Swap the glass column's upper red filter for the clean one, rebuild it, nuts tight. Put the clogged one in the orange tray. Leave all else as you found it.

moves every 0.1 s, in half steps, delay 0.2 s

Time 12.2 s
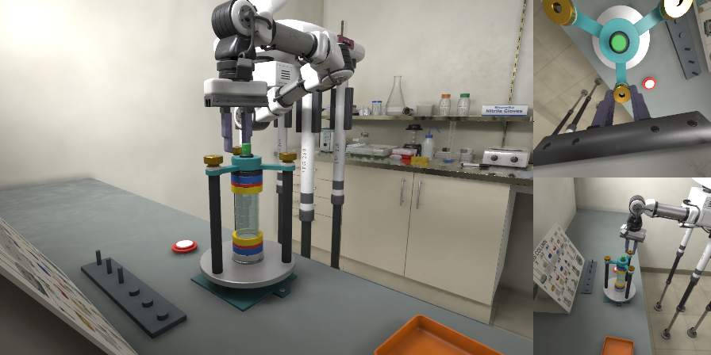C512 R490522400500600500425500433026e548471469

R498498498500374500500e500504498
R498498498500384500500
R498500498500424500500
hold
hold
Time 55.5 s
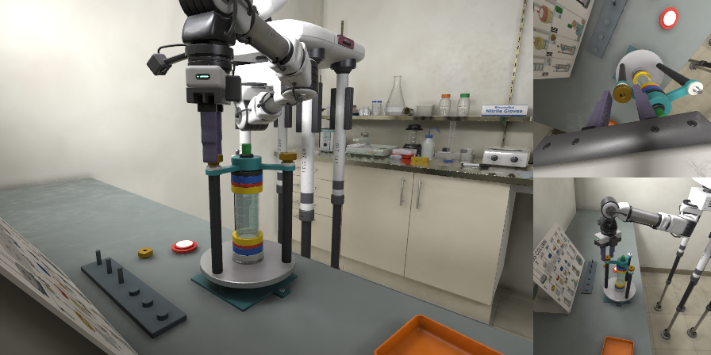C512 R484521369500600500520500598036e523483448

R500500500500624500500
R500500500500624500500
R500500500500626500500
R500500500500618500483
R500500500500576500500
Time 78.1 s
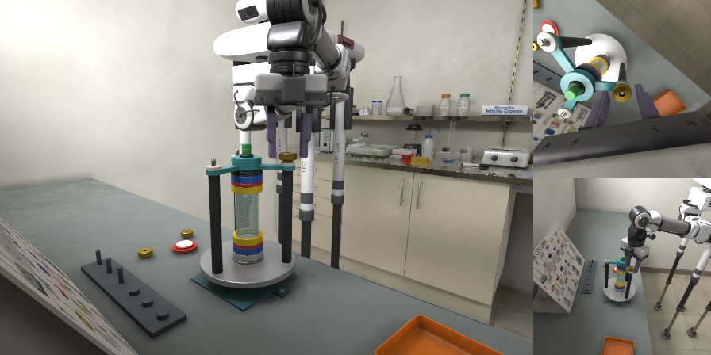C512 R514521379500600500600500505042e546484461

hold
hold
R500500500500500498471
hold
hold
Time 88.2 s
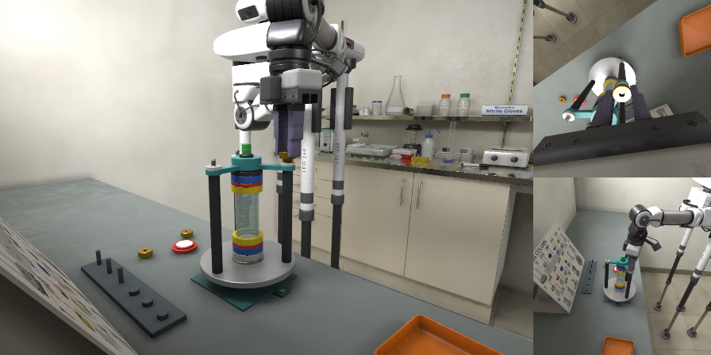C512 R514521379500600500534500406036e543470464

R500500500498624500500
R500500500498624500500
R500500500498624500500
R500502500500626500500
R500500500500626498500
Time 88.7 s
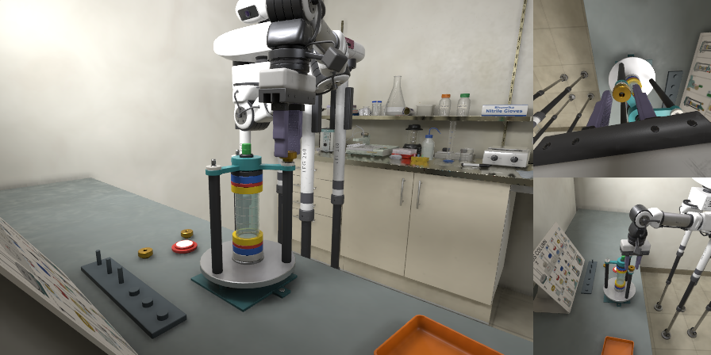C512 R514521379500600500431500428036e544475463

R500500500498624500500
R500500500498624500500
R502500500500624500500
R500500500500624500500
R500502500500624500500
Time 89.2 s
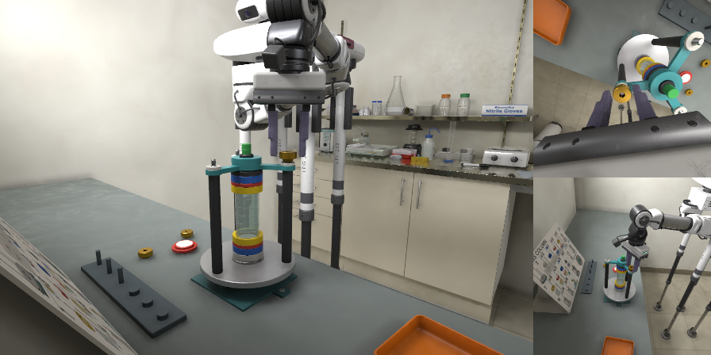C512 R514521379500600500405500530036e545479462

R500500500498624500500
R500498500498626500500
R500500500500626500500
R500500500500624500500
R500500500498624500500
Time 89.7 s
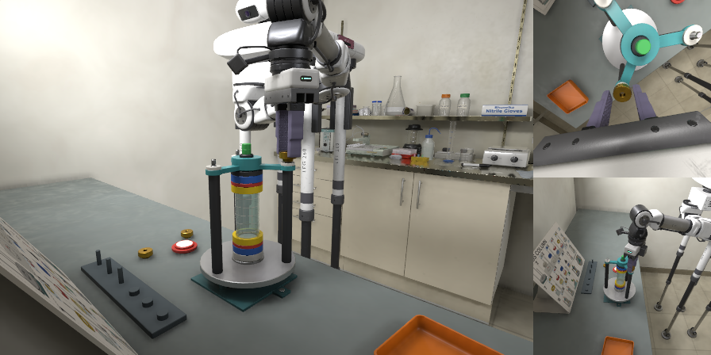C512 R514521379500600500486500599036e545482462

R500500500498624500500
R500500500500624498500e498500500
R500502500500624498500e498486504
R500500500500626500500
R500498500500618500483
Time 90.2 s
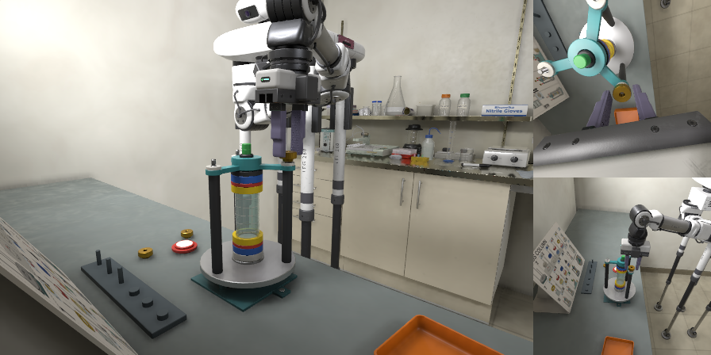C512 R514521379500600500582500557036e545482461

R500500500498576500500
hold
R500500500500504500500
R500500500502492500500
R500500500500450500500
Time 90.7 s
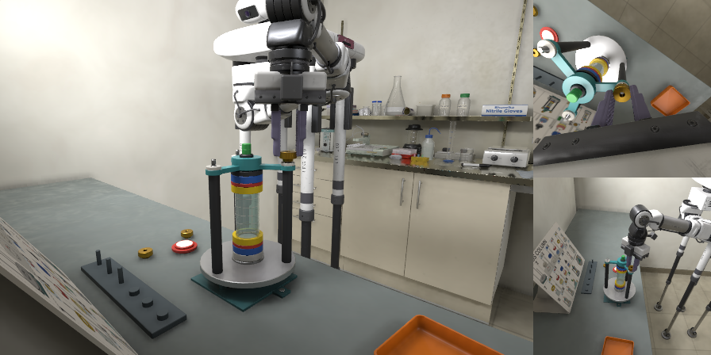C512 R514521379500600500600500504026e546482461

R500500500500404500500
R500500500500380500500
R500500500502376500500
R500500500502376502500
R500500500500374502500
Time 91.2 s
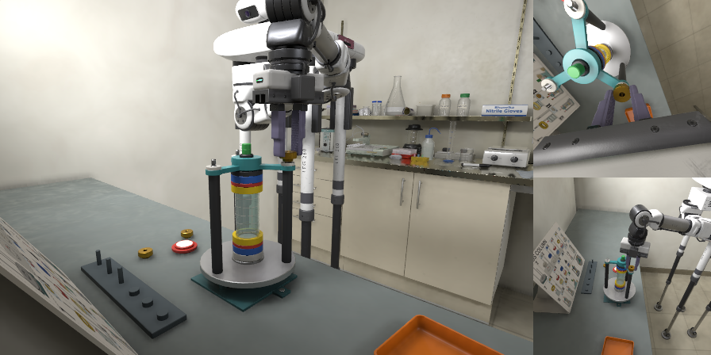C512 R514521379500600500568500573026e545481462

R500500500500374500500
R498500500500374500500
R498500500502376500500
R498500498502376500500
R498500498500376500500
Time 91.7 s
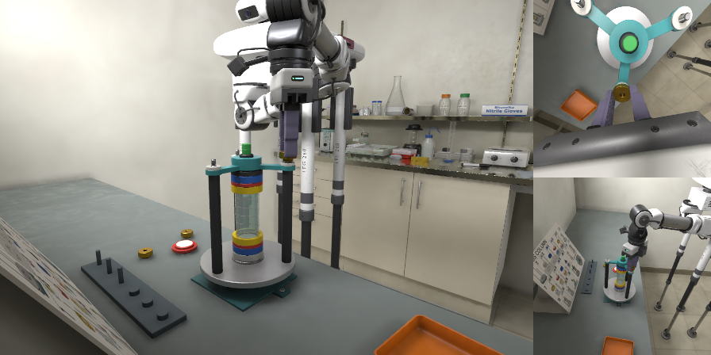C512 R514521379500600500463500593026e545477463

R498500498500374502500
R498500498500374502500
R498500498500374500500
R498500498500376502500
R498500498500376502500
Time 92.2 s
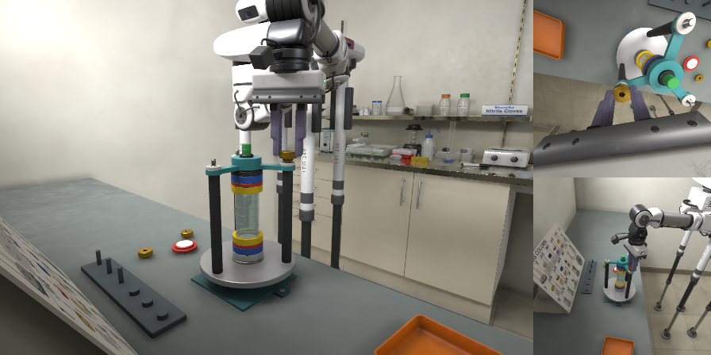C512 R514521380501600500400501508026e544473464

R498500498500376502500
R498500498500374502500e496492500
R498500498500374502500e500502498
R498500498500376502500
R498500498500376502500e500502498
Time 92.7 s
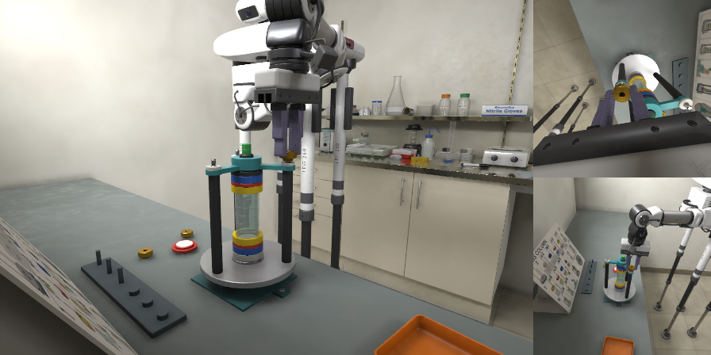C512 R514521380501600500450500414026e543470464

R500500498500374502500e500504496
R498500498500374502500
R498500500500384502500
R498500500500426500500
R498500500500470500500
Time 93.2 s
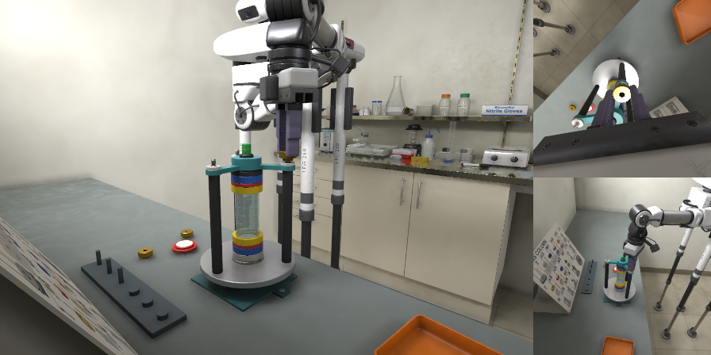C512 R514520379500600500554500416026e542469465

hold
hold
R498500500500502502510
R498500500500510502500
R498500500500552500500
R500500500500596500500
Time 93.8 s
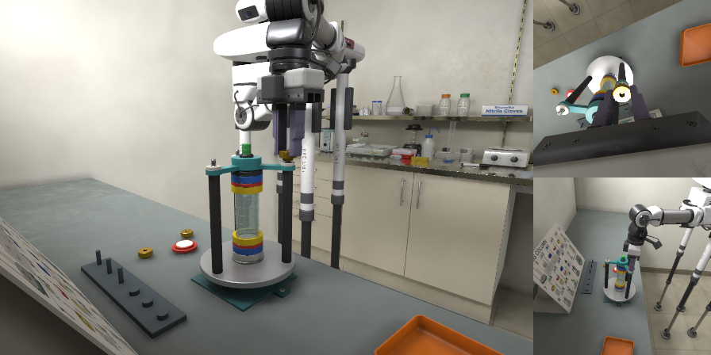C512 R514520379500600500564500423026e542468465

R502500498500620500500
R502500500500624500500
R502500500498624500500
R500500500498624500500
R500500500500624500500
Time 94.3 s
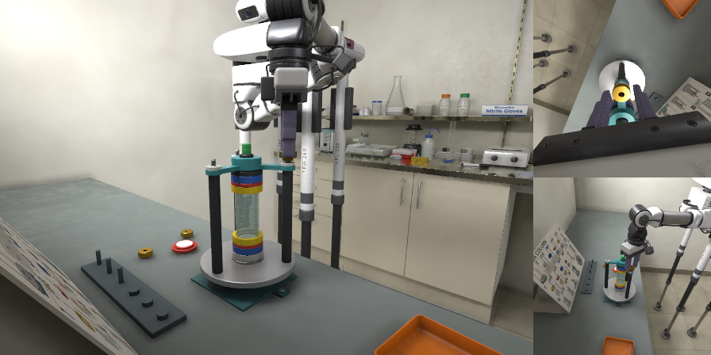C512 R514520379500600500480500402036e544472464

R500500500500626500500
R500502500498626500500
R502500500498624500500
R500500500498624500500
R500500500500624500500
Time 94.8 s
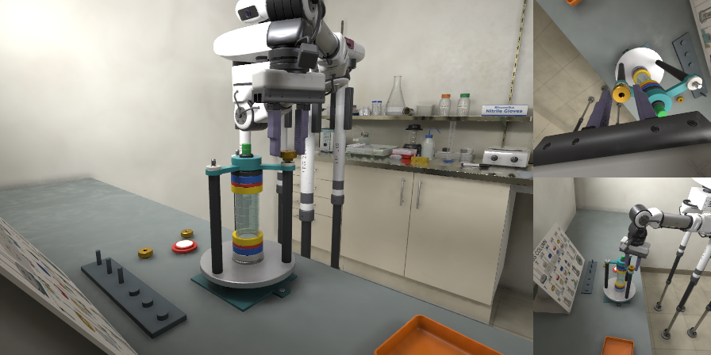C512 R514521379500600500403500475036e545477463

R500500500500624498500
R500500500498624500500
R500500500498626500500
R502500500500626500500
R500500500500624498500
